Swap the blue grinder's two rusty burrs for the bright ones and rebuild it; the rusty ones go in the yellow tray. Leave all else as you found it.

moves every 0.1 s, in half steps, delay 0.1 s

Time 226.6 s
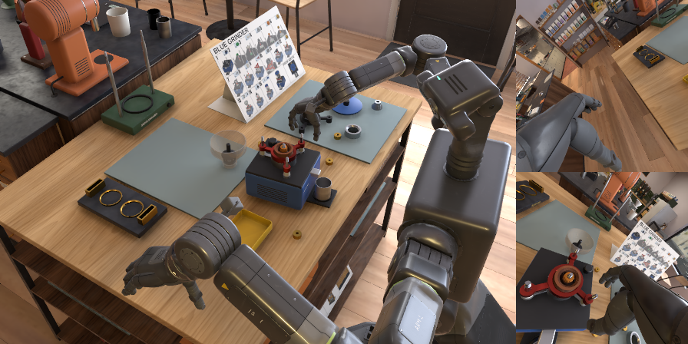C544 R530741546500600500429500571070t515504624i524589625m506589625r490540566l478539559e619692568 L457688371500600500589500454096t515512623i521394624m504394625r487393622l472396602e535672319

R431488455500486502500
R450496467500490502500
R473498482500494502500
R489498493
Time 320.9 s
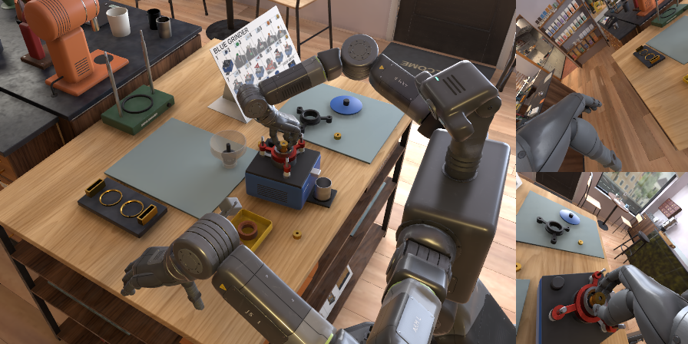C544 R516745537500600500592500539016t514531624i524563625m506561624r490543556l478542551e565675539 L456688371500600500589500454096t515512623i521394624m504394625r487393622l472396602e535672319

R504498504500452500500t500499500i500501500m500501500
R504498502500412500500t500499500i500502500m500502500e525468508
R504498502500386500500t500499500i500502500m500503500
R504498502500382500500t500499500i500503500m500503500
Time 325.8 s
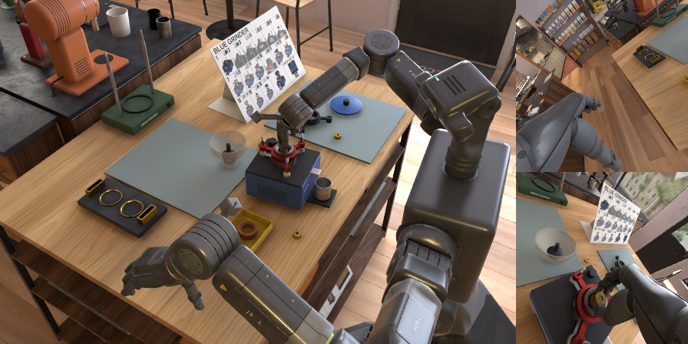C544 R516745537499600500505500600016t515531624i523563625m506562624r490542557l478542551e580680553 L456688371500600500589500454096t515512623i521394624m504394625r487393622l472396602e535672319

R504498504500620498500e438472438
R504498504500620500500e449490449
R504498502500610500500e459504463
R504498502500570500500
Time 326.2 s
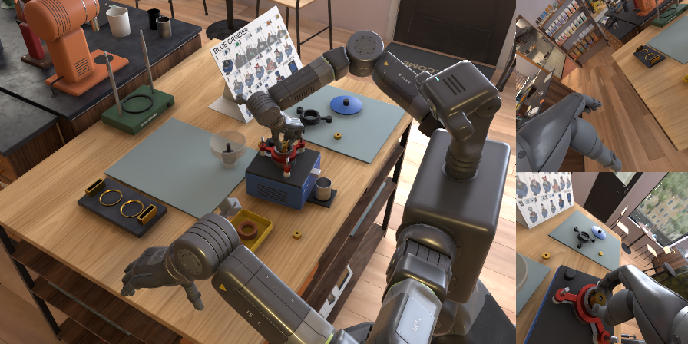C544 R515745537500600500576500566016t515531624i523563625m505561624r490543556l478542550e567674542 L456688371500600500589500454096t515512623i521394624m504394625r487393622l472396602e535672319

R504498502500528500500t502515495m500496499
hold
hold
hold
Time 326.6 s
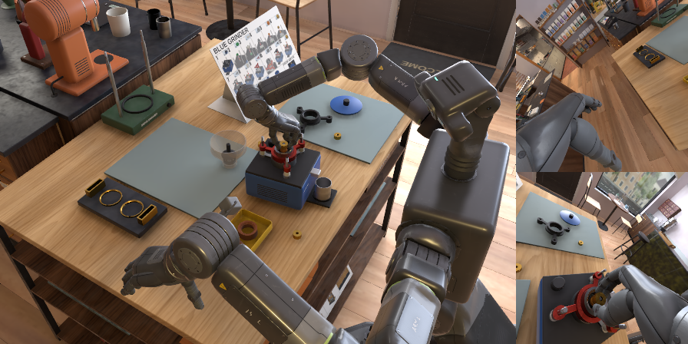C544 R515745537500600501592500539016t515531624i523563625m505562625r490543556l478542550e565675539 L456688371500600500589500454096t515512623i521394624m504394625r487393622l472396602e535672319

Rt501507498i500497499m500498499
R506498502498490500500t500499500i500501500m500501500
R506498502498454500500
R504500502498414502500t500499500i500502500m500502500e525470510
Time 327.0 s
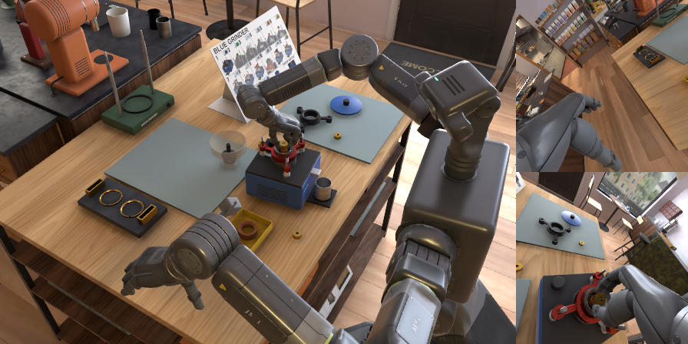C544 R516745538500600500587500549020t515528624i523564625m505562625r490543556l478542550e565674540 L456688371500600500589500454096t515512623i521394624m504394625r487393622l472396602e535672319

R502500502500392502500t500499500i500503500m500503500
R504498502500386500500t500498500i500503500m500504500
R502498500500386500500t499498500e554472530
R502498500500386500500m500501500
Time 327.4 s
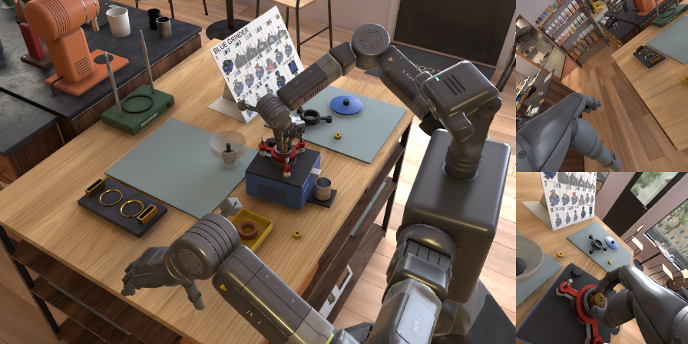C544 R516745538500600500539500592025t515526624i523567625m505566625r490543556l478542550e571669543 L456688371500600500589500454096t515512623i521394624m504394625r487393622l472396602e535672319

R502498500500388500500i500501500m500502500r500498503l500499503
R502500502500386500500i500501500r500499503e586520562
R502498502498388500500i500501500r500498506l501498506
R504500502498386500500r500499504l500499503e602530557
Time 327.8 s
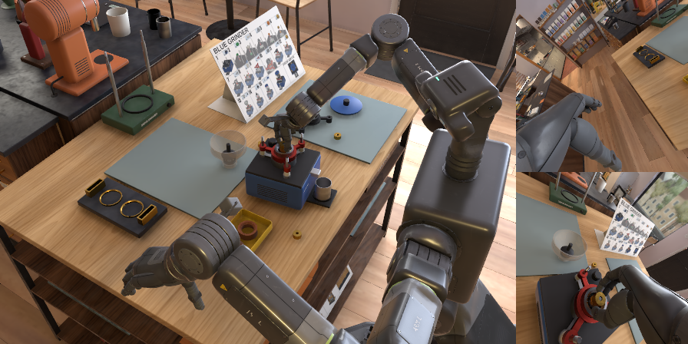C544 R516745537501600500463500593027t515525624i523568625m505568625r490542559l478541553e585668552 L456688371500600500589500454096t515512623i521394624m504394625r487393622l472396602e535672319

R502498500498386502500m501501500e602542551
R502500502498390502500r500500502l500500502
R500498504500400502500r500500502
R500498504500410502500r500500502
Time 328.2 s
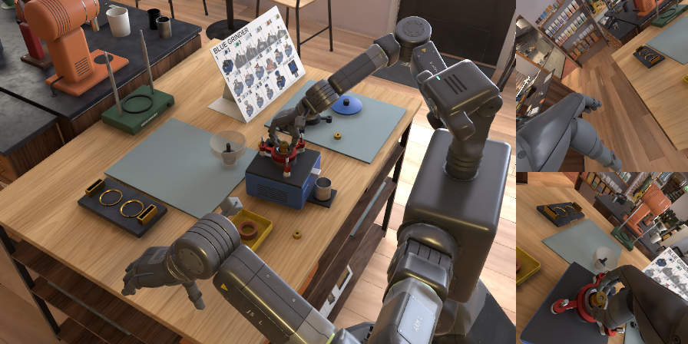C544 R516745537501600500409501542028t515525624i523568625m506569625r490541563l478540557e604676562 L456688371500600500589500454096t515512623i521394624m504394625r487393622l472396602e535672319

R500498504498416502500r500500502l501500502
R500500504498420500500
R500500504498422500500e511542511
R498498502498422500500r500499501e499558512
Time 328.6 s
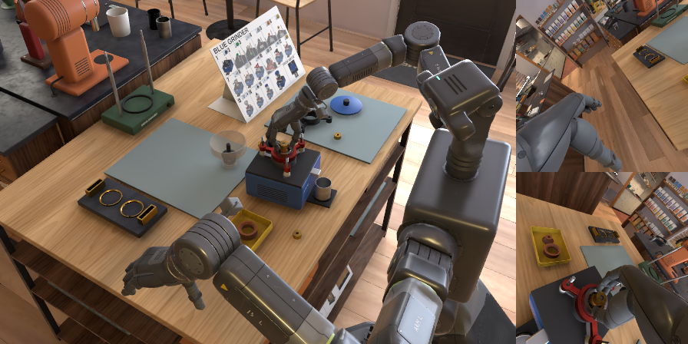C544 R516745537500600501402501479028t515525624i523568625m506569625r490541565l479540559e613683566 L456688371500600500589500454096t515512623i521394624m504394625r487393622l472396602e535672319

R500500502498418500500e483574509 Le500502500
R500500502500414500500e466574504
R502500502500436502500l500499500
R502498500498468502500
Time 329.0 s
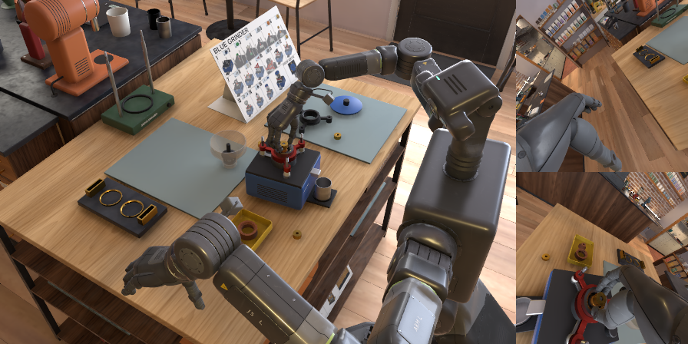C544 R516745538500600500426500433028t515525624i523568625m506569625r490540566l479539559e608696567 L456688371500600500589500454096t515512623i521394624m504394625r487393622l472396602e535673319

R502498500
hold
hold
Rt500504500i500497500m500497500
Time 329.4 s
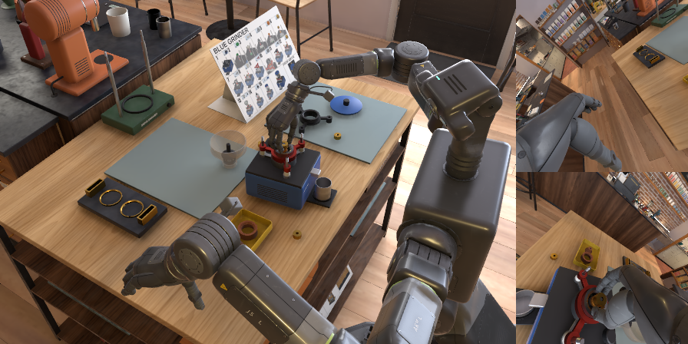C544 R516745537500600499428499431028t515525624i523568625m506569625r490540566l479539559e608696567 L456688371500600500589500454096t515512623i521394624m504394625r487393622l472396602e535673319

R500500502502502500500t500509500i500491500m500491500
Rt501502500i500499500m500500501
R502498502500508500500t501507498i500498499m500498499r500501498l500501499
R502498502500536500500t501513496i499496498m499495497r500500497l501500497
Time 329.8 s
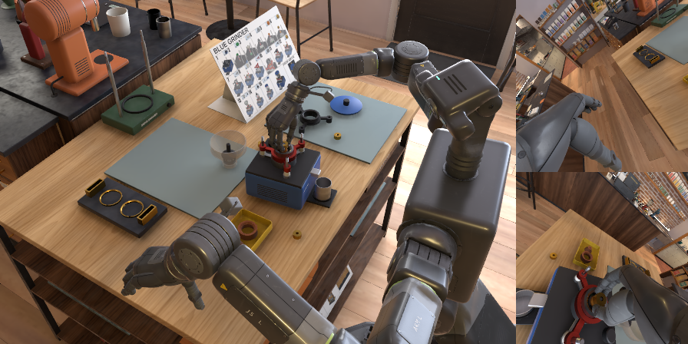C544 R516745537500600500427500431020t515529624i524564625m507566625r490540566l479539559e608696567 L456688371500600500589500454096t515512623i521394624m504394625r487393622l472396602e535673319

R502498502500568500500t501516495i499493498m499493497r500500497l501501497e532472504
R502498500500584500500r500500497
R500498500500584500500m500493498r500500497l501500498
R500498500500584500500i499493498r500500497l500500498e502470496
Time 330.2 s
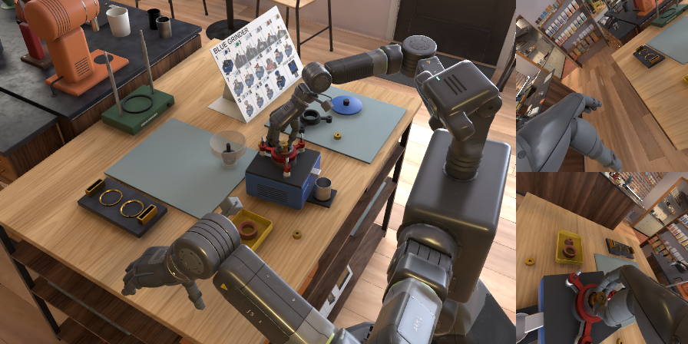C544 R516745537500600500405501469016t515533623i524563625m506565624r490540562l479540556e613692567 L456688371500600500589500454096t515512623i521394624m504394625r487393622l472396602e535673319

R500498502500586500500t502513496r500500497l500500498
R500498502500588502500
R500498502500592502500r500501497l500501498e455478489
R500498502500602500500
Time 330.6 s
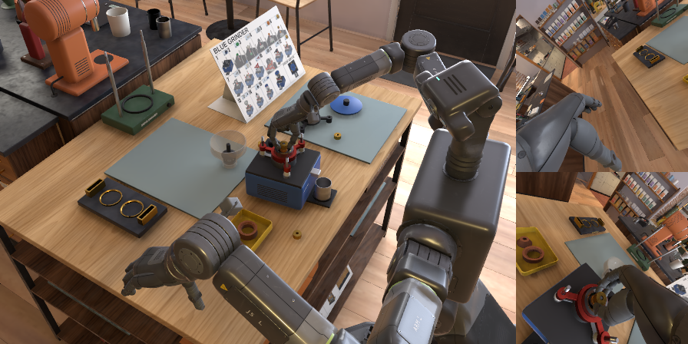C544 R516745537500600500404500526016t515533623i524563625m506565625r490540559l479540554e611688566 L456688371500600500589500454096t515512623i521394624m504394625r487393622l472396602e535673319

R500498504500608500500
R500498504500612500500r499501499l500501499e404480468
R500498504500614500500
R502498504500614500500e401486455
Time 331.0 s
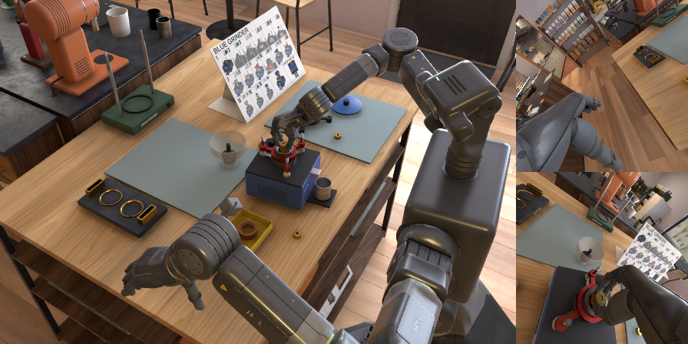C544 R516745537500600500454500589016t515532624i524563625m506564624r490542557l478541552e592683560 L456688371500600500589500454096t515512623i521394624m504394625r487393622l472396602e535672319

R502498504500614500500r500501499l500500499e409490452
R504498504500612498500e416468441
R504500504500612498500e425452435
R506498504500614498500e434460436
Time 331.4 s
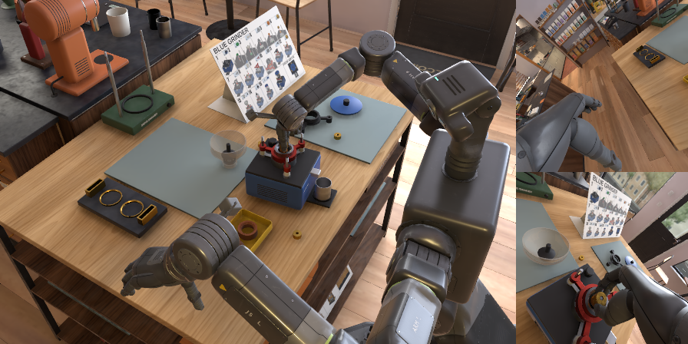C544 R515745537499600500518500598016t513532623i524562624m506564624r490542556l478541551e579680553 L456688371500600500589500454096t515512623i521394624m504394625r487393622l472396602e535672319

R506498504500598498500t506514496r500501500e446474445
R504498504500560500500
Rt509515496m500497499
R502498504498504500500
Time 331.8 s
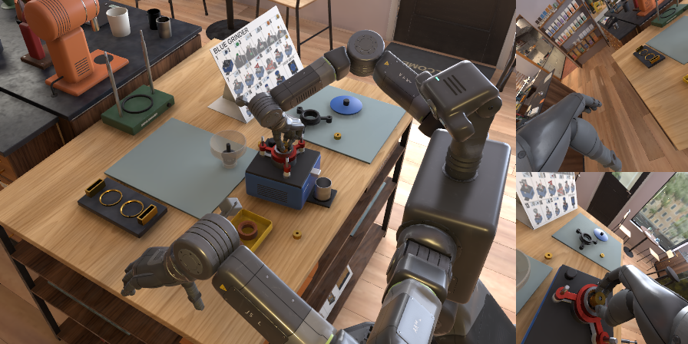C544 R516745537500600501566499575015t510532623i524562624m506562624r490543556l478541551e569674543 L456688371500600500589500454096t515512623i521394624m504394625r487393622l472396602e535672319

Rt511515495
Rt510513496
Rt504505499i499498500m500499500
Rt500499500i500501500m500501500
Rt500499500i500501500
R502498504t500499500i500502500m500502500
R502484502t501498500i500502500m500503500
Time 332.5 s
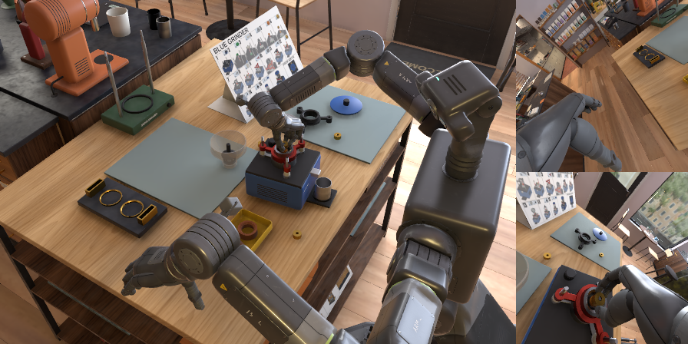C544 R516745537500600501566499575018t509530623i524564625m506563624r490543556l478541551e569674543 L456688371500600500589500454096t515512623i521394624m504394625r487393622l472396602e535672319

R502468502t502496500i500505500m500505500
R505456514498492500500t505489500i500511500m500511500r500500503l500499501
R512456531498480500500t505484501i500516501m500515501r500499504l501498505
R524474561500472500500t504482501i500518501m500518501r500496505l501499504
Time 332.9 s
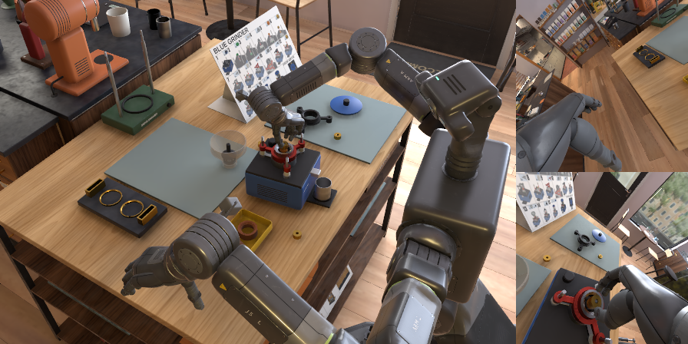C544 R516740538500600500565500576030t511524624i524570625m506569624r490543557l478541551e570672543 L456688371500600500589500454096t515512623i521394624m504394625r487393622l472396602e535672319

R534498584500468500500t502483500i500518500m500518501r500498505e559492540
R537522598500468500500i500510500r500500504l500500502e567502546
R537532600500468500500r500501503
R537538598500468500500t500498500r500500502l500500502
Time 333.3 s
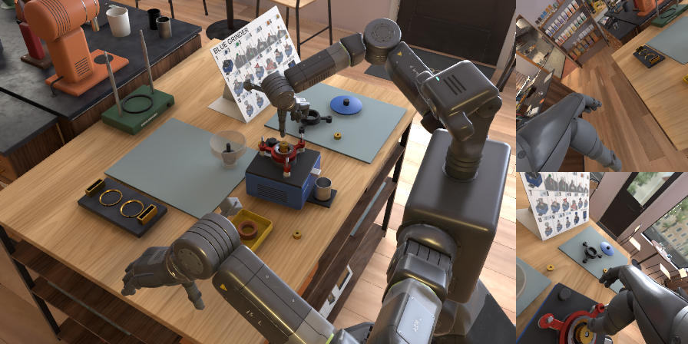C544 R521739553500600500548500588073t515503624i524592626m506591626r490540563l478540556e582670551 L456688371500600500589500454096t515512623i521394624m504394625r487393622l472396602e535672319

R536542596500468500500r500500502l500500502
R534544596500468502500e573546545
R534544596500466502500r500500501l500500501e577560545
R537542598500468502500l501500501e577556537
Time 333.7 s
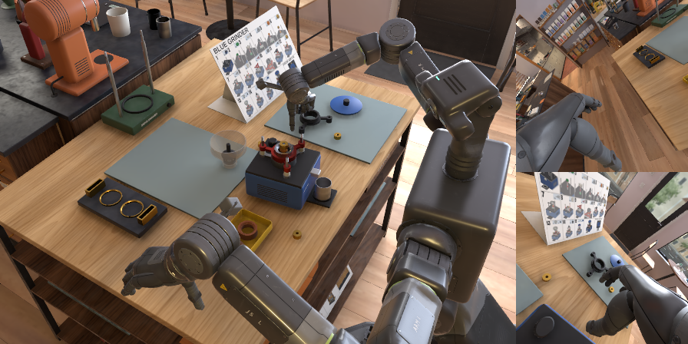C544 R529748574500600500525500597076t515501624i524592626m506593625r490541566l478540558e599679562 L456688371500600500589500454096t515512623i521394624m504394625r487393622l472396602e535673319

R537542598502468500500e570548527
R536544596502468500500e570554523
R534544596500468502500l500499501e567548518
R535544598500468502500e557534510
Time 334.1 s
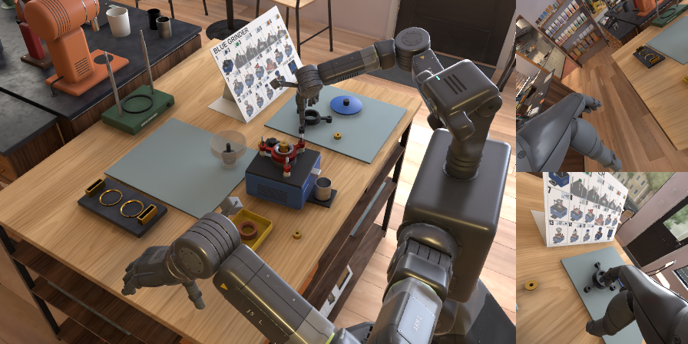C544 R535757593501600500503500600076t515501624i524592626m506593625r490541566l479540559e613689567 L456688371500600500589500454096t515512623i521394624m504394625r487393622l472396602e535672318

R534544596500468502500e547526507
R532538588502470502500e536522504
R527532578502474502500
R522526563500480502500
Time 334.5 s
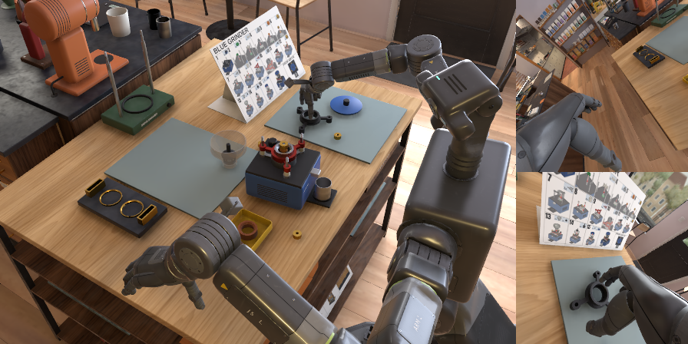C544 R542765611501600500481500598076t515501624i524592626m506593625r490541566l479539560e620694568 L456688372500600500589500454096t515512623i521394624m504394625r487393622l472396602e535673319

R515520547500484502500
R508510528
hold
hold
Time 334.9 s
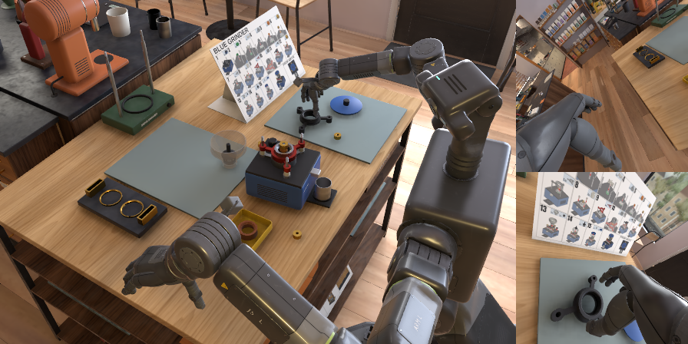C544 R545769620500600500472500596076t515501624i524592626m506593625r490541566l479539560e622696568 L456688372500600500589500454096t515512623i521394624m504394625r487393622l472396602e535673319

R500500498500500500500
hold
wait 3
R500498498
hold
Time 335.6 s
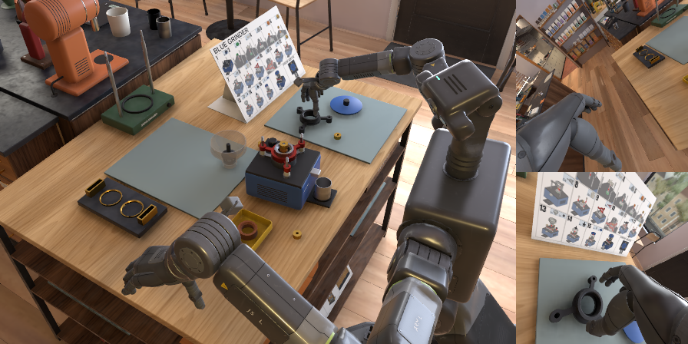C544 R545769620500600500472500596076t515501624i524592626m506593625r490541566l479539560e622696568 L456688371500600500589500454096t515512623i521394624m504394625r487393622l472396602e535673319

hold
R500498500
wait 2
R502514500
R504530502
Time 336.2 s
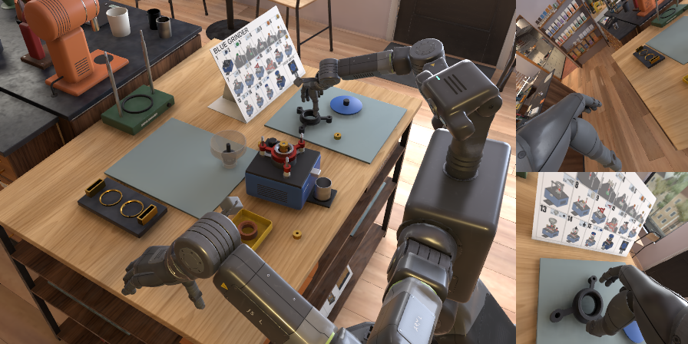C544 R544769620500600500472500596076t515501624i524592626m506593625r490541566l479539560e622696568 L456688371500600500589500454096t515512623i521394624m504394625r487393622l472396602e535673319

R504542502e496522500
R500540502
R500534500
R500522500
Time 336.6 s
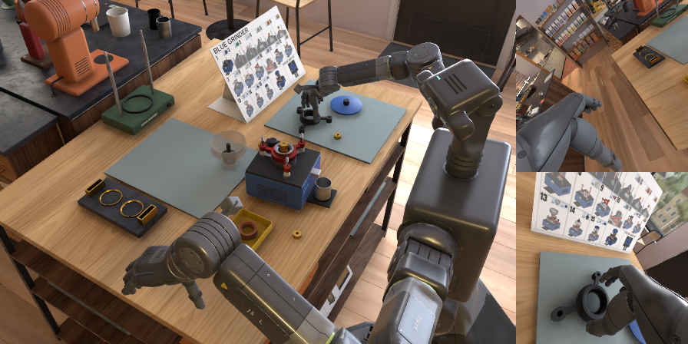C544 R545778620500600500472500596076t515501624i524592626m506593625r490541566l479539560e620700568 L456688372500600500589500454096t515512623i521394624m504394625r487393622l472396602e535673319

R500510500
hold
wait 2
Rt500506500i500496500m500495500
R500498500500498500500t500512500i500490500m500489500
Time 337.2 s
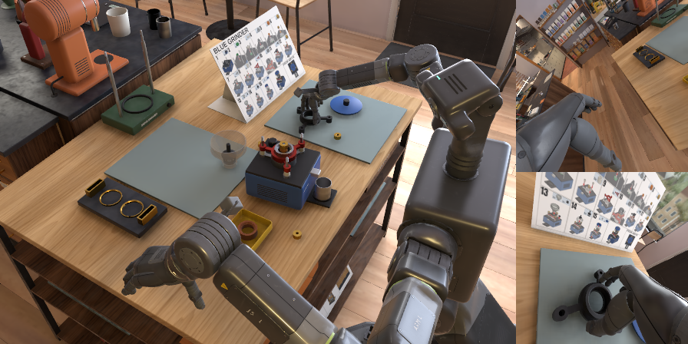C544 R545779620500600500472500596075t515502624i524592626m506592625r490541566l479539560e620700568 L456688371500600500589500454096t515512623i521394624m504394625r487393622l472396602e535673319

Rt500512500i500490500m500488500
R500498500500500500500t500510500i500490500m500490500
Rt501509500i499498500m500496499r500500499l500500499
Rt502521498i499494500m500491498r500500497l501500497
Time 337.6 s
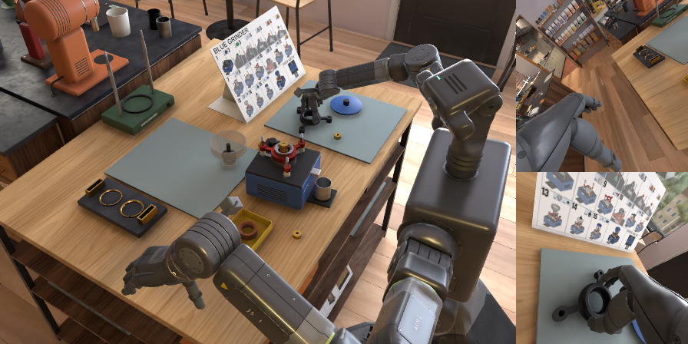C544 R545779620500600500472500596061t515508624i524583626m506584626r490541566l478539560e620700568 L456688371500600500589500454096t515512623i521394624m504394625r487393622l472396602e535673319

Rt502531495i498490499m500487497
Ri499489499m500486497r500500497l501501497
R500492500500502500500t502530494i499486498m500483496r500500497l501501497
R500482500500500500500r500500497
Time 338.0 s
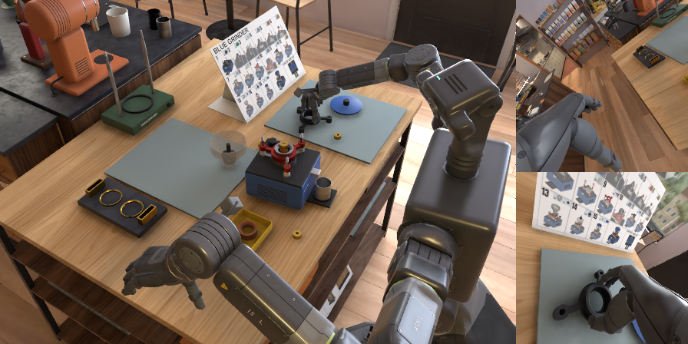C544 R545779620500600500472500596058t515511624i524584626m506585625r490541562l479540556e620700568 L456688371500600500589500454096t515512623i521394624m504394625r487393622l472396602e535673319

R498462494500496500500t502529495r500500497l500500498
R495448484500492500500
R487436461500488500500r500501497l500500498
R482434439500484500500
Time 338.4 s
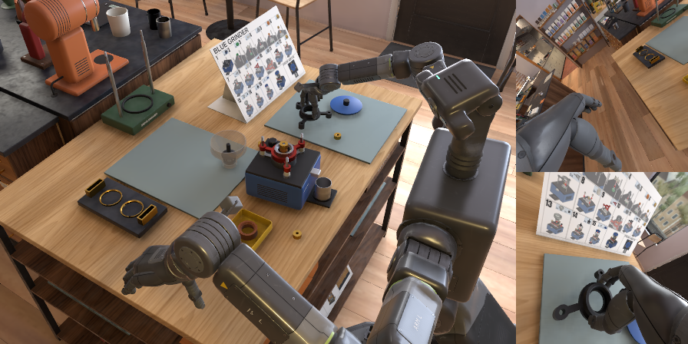C544 R544770617500600500468500595058t515511624i524584625m506584625r490541559l479540553e623698568 L456688372500600500589500454096t515512623i521394624m504394625r487393622l472396602e535673319

R473430424500482500500
R473430420500480500500r499501498l500501499
R470430418498480500500e508476497 Le500502500
R470430416498482500500e502476498
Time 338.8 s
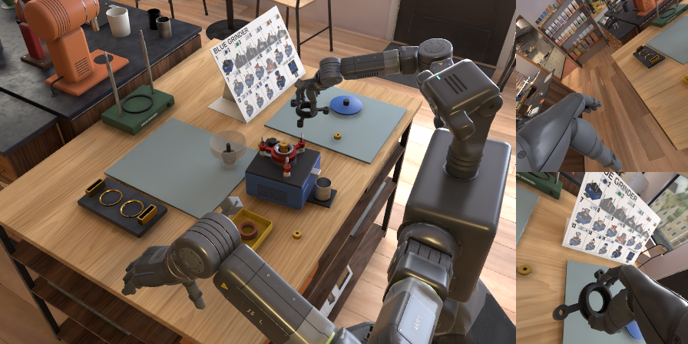C544 R539758603500600501457499590058t515511624i524584625m506584625r490542557l479540552e627695568 L456688371500600500589500454096t515512623i521394624m504394625r487393622l472396602e535672319

R470432416498482498500r500501499l500501499e498476498
R470432418500482500500e492474497
R470432418500480500500e486474497
R470434416500480498500e482476497
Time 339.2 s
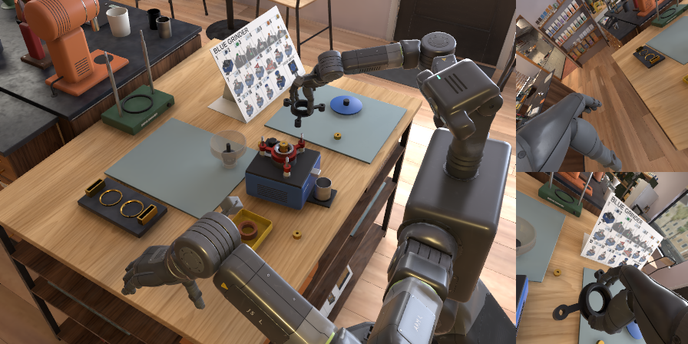C544 R533744585500600501445499583058t515511624i524584625m506584625r490543556l478542551e626689567 L456688371500600500589500454096t515512623i521394624m504394625r487393622l472396602e535673319

R468436412498480500500e478476497
R468448408498482500500e470474496
R465460402498482500500e462472495
R465468402500480500500e457472493
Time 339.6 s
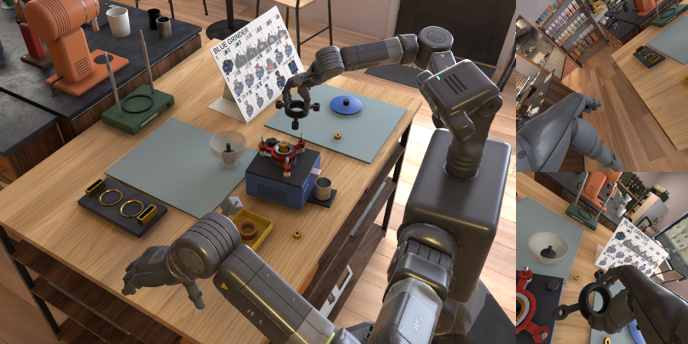C544 R526733566500600500435500576058t515511624i524584625m506584625r490543556l478542551e620684566 L456688371500600500589500454096t515512623i521394624m504394625r487393622l472396602e535673319

R463478398500480500500e451472491
R465486400500482500500e447476489
R468492406498484500500e445480488
R473492420498486500500e451482487
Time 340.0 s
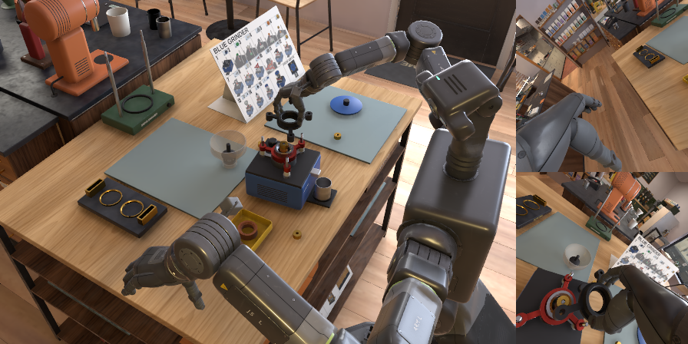C544 R520730549500600501426499568058t515511624i524584625m506584625r490543556l478542551e612680565 L456688371500600500589500454096t515512623i521394624m504394625r487393622l472396602e535673319

R478494437500488500500e459486489
R485496457500490500500e469490490
R492498476
R499498492
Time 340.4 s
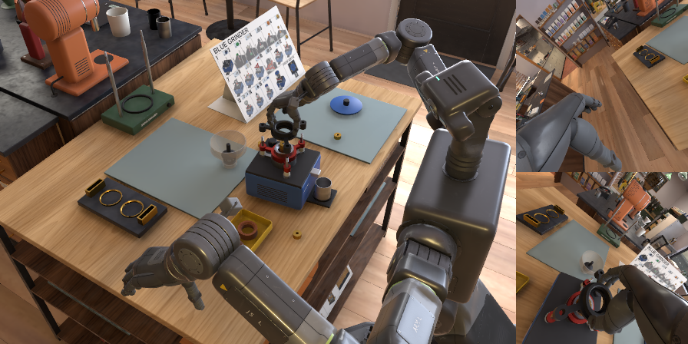C544 R516729537500600501421500562058t515511624i525584625m506584625r490543556l478542551e604677563 L456688371500600500589500454096t515512623i521394624m504394625r487393622l472396602e535673319

hold
hold
hold
hold
hold
